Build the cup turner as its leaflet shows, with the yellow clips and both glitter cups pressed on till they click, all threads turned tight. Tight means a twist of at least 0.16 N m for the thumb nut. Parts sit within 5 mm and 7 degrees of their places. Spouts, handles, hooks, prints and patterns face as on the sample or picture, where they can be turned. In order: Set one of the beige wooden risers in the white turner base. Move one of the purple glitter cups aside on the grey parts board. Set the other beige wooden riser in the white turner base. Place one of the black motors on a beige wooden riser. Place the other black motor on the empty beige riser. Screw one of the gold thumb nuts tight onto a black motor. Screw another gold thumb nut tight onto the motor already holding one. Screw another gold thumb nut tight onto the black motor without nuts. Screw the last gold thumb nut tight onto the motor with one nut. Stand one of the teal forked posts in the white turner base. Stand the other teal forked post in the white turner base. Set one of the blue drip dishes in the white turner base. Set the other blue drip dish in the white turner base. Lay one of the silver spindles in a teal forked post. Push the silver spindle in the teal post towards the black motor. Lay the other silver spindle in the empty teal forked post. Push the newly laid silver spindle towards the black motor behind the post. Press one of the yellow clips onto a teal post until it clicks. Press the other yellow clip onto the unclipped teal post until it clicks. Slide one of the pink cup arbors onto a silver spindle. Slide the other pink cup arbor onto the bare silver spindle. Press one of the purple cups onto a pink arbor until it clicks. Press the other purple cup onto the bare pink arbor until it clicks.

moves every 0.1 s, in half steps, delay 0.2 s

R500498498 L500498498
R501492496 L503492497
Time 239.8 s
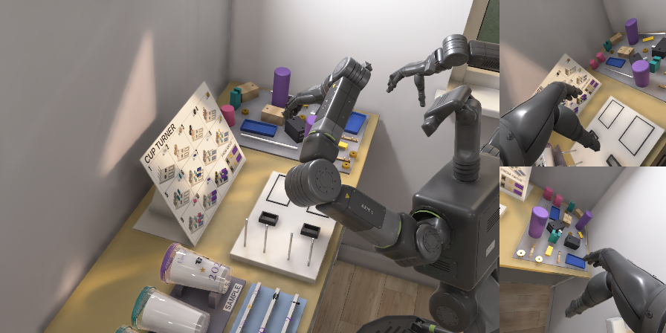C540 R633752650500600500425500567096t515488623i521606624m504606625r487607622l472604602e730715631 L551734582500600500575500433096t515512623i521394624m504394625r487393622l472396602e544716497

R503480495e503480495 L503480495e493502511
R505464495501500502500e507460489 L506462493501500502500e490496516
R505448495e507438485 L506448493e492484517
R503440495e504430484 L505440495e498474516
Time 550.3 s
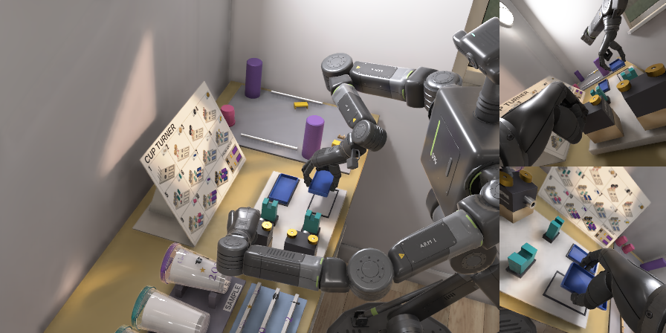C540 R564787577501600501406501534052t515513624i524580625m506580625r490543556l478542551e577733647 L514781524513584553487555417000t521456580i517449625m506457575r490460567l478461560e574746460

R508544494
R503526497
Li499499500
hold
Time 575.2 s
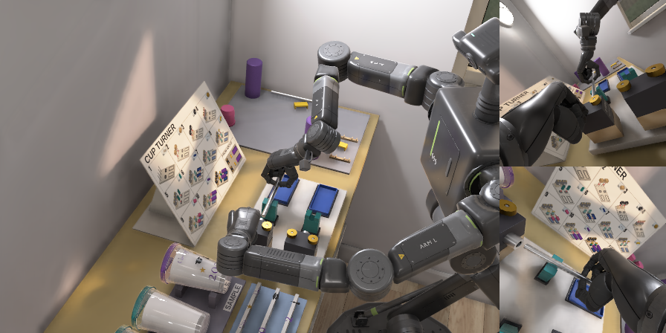C540 R533786574500600500406500534000t518536605i519556607m506545563r490543555l478542550e571721642 L514781524513584553487555417000t521456580i517449625m506457575r490460567l478461560e574746459

R498512500504500499500
R498512500504500499500
R497512497
R497510497502500499500
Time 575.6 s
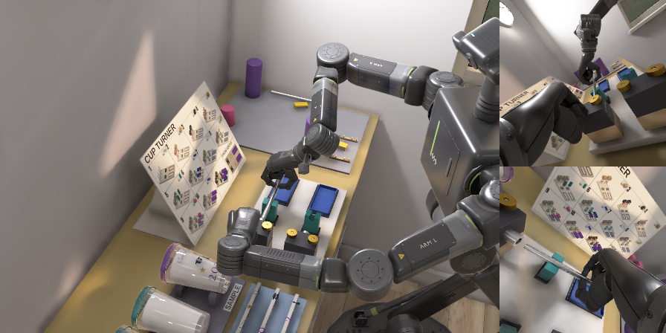C540 R533788574501600503406500534000t518536605i519556607m506545563r490543555l478542550e571722640 L514781524513584553487555417000t521456580i517449625m506457575r490460567l478461560e574746459

R497510495
R497508493
R496504491t503519490i505480484
R494500490
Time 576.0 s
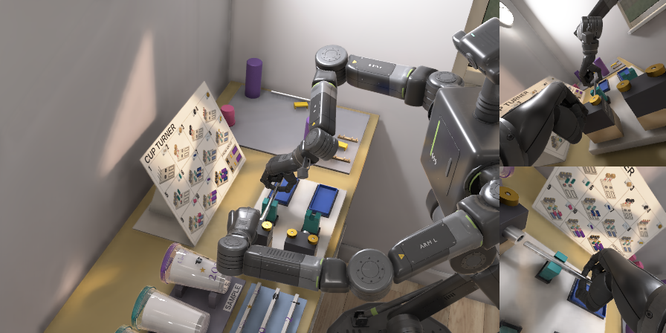C540 R532790574502600504406500534000t518536605i519556607m506545563r490543555l478542550e570723639 L514781524513584553487555417000t521456580i517449625m506457575r490460567l478461560e574746459

R494500490
R496502493
R499504496498500501500
R499506496495500503500
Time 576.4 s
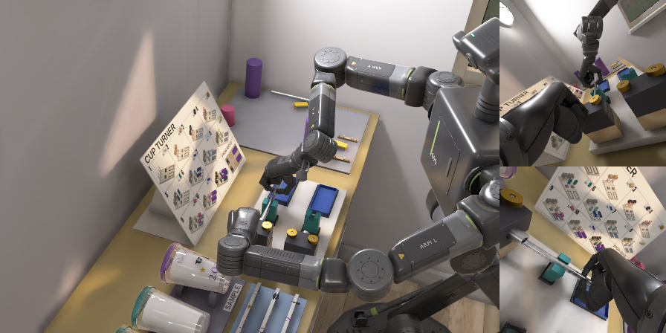C540 R532791572502600504406500534000t517536605i519556607m506545563r490543555l478542550e569724637 L514781524513584553487555417000t521456580i517449625m506457575r490460567l478461560e574746459

R499506496493500503500
R497506495
R497504495496500501500e500496500
R496502493
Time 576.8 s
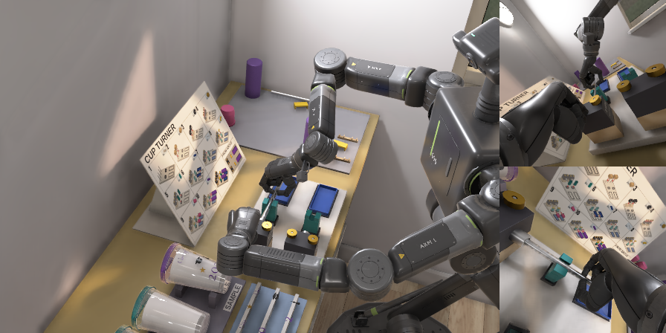C540 R532792571501600502406500534000t517536605i519556607m506545563r490543555l478542550e569725637 L514781524513584553487555417000t521456580i517450625m506457575r490460567l478461560e574746459

R494500488
R495500487 Li500499500
R493500484
R494500482
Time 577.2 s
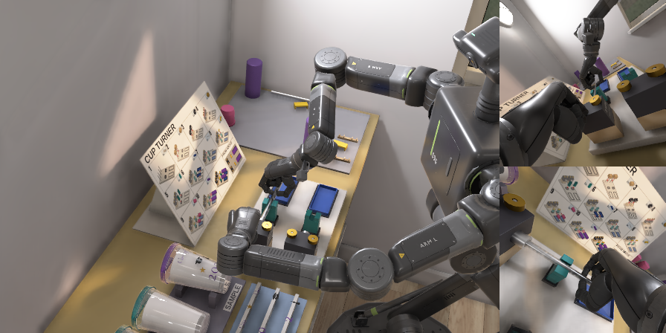C540 R531792571500600500406500535000t517536605i519556607m506545563r490543555l478542550e569724637 L514781525512584553487555417000t521456580i517450625m506457575r490460567l478461560e574746460

R492500480 Li499498500
R500500500
hold
hold
